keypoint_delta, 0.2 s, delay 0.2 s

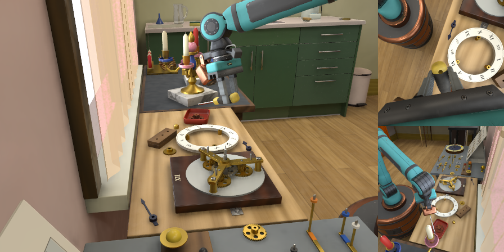R 124 313 948, 19 95 -23, -78 0 -63, 33. Camera 417, -1 39 92, 100 3 0

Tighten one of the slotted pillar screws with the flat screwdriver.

R460483455520485571604485541
